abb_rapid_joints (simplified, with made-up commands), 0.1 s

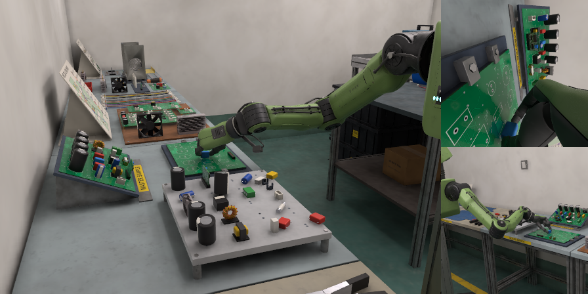R joints -1 52 108 -71 5, 477 -532 -6, -1 -75 -66, 100 -5 3, 12, tips 17 28 125, 15 65 125, 7 45 62, -10 43 56. Torso joints 591. Base. Camera 862 561 414, -35 -88 -33, -93 38 -2
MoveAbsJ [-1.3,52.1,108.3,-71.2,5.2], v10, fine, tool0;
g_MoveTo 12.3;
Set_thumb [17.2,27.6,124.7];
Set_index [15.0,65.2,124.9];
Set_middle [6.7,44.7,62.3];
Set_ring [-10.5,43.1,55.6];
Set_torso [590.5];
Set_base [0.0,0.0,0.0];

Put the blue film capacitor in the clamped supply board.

MoveAbsJ [-1.5,52.1,107.9,-70.5,5.8], v30, fine, tool0;
g_MoveTo 0.0;
Set_thumb [16.4,35.6,122.7];
Set_index [15.9,57.2,123.0];
Set_middle [6.7,44.8,62.2];
Set_ring [-10.4,43.2,55.6];
